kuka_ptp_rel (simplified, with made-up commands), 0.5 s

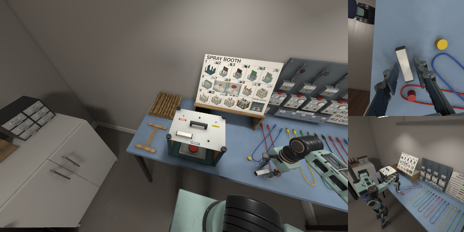R joints 99 93 82 122 -97 84 -91, 340 -248 29, 0 0 -100, 90 43 0, 36. Torso joints 433. Base. Head 15 49. Camera -4 156 727, 64 18 -75, 27 -96 0

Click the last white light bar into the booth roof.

PTP_REL {A1 -0.01, A2 -0.17, A3 0.55, A4 0.01, A5 0.53, A6 0.41, A7 -0.05}
GRIP(0.0)
SET_torso({t1 -3.7})
